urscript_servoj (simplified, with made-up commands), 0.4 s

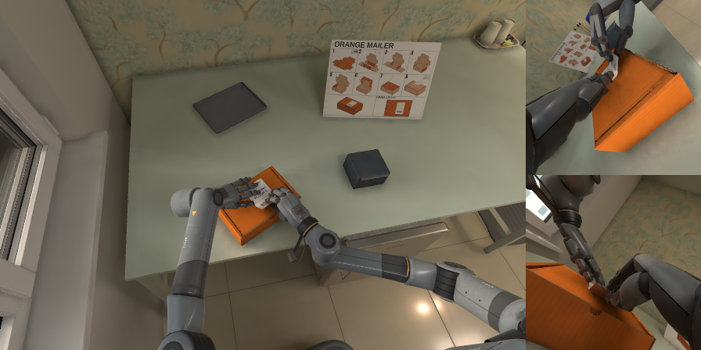R joints 30 19 -56 87 -53 -40 93, 635 87 1100, 72 26 -64, 62 15 77, 0, tips 17 37 124, 24 51 125, 6 53 124, -13 52 120. L joints 49 49 -41 75 96 -60 -61, 685 207 1053, 20 -5 -98, -25 96 -10, 29, tips 58 -103 74, 33 -144 95, 6 -154 101, -22 -144 97. Torso joints 812. Base. Camera 224 277 1938, 51 -20 -84, -34 -94 2
right: servoj([0.5221, 0.3261, -0.9733, 1.5119, -0.9332, -0.7047, 1.6313])
right: rq_move(255)
right: set_thumb([0.017, 0.037, 0.124])
right: set_index([0.024, 0.051, 0.125])
right: set_middle([0.006, 0.053, 0.124])
right: set_ring([-0.013, 0.052, 0.120])
left: servoj([0.8506, 0.8594, -0.7097, 1.3050, 1.6681, -1.0416, -1.0590])
left: rq_move(178)
left: set_thumb([0.058, -0.103, 0.074])
left: set_index([0.033, -0.144, 0.095])
left: set_middle([0.006, -0.154, 0.101])
left: set_ring([-0.022, -0.144, 0.097])
set_torso([0.812])
set_base([0.000, 0.000, 0.0000])

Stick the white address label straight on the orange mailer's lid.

right: servoj([0.5332, 0.3213, -0.9681, 1.5071, -0.9186, -0.7039, 1.6201])
right: rq_move(193)
right: set_thumb([0.017, 0.023, 0.123])
right: set_index([0.025, 0.066, 0.125])
right: set_middle([0.006, 0.065, 0.124])
right: set_ring([-0.014, 0.065, 0.121])
left: servoj([0.8563, 0.8560, -0.7214, 1.3000, 1.6562, -1.0469, -1.0566])
left: rq_move(186)
left: set_index([0.033, -0.141, 0.097])
left: set_middle([0.006, -0.151, 0.103])
set_base([0.000, 0.000, 0.0002])
